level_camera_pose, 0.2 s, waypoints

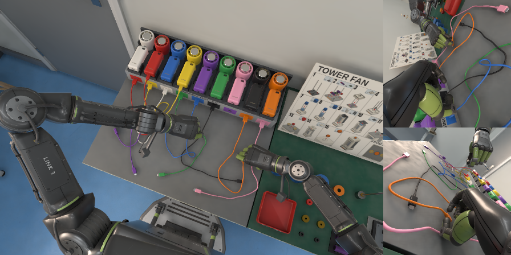R 202 946 183, -29 93 21, -87 -35 34, 5, tips 18 34 105, 18 64 108, 7 43 74, -10 40 66, -21 39 59. L -3 846 280, 17 88 45, -94 0 35, 15, tips 17 -26 107, 17 -68 108, 7 -43 74, -10 -40 66, -21 -39 60. Base. Camera 951, 1 95 32, 100 -1 0
R551736296471593521413465534005t500500500i500500500m500500500r500500500l500500500 L499712320517588545406500535015t500500500i500500500m500500500r500500500l500500500 B500500500

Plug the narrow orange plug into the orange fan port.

R551738295470593521413465534013t499491502i500499500m500500499l501500500 Lt500501500l501500499
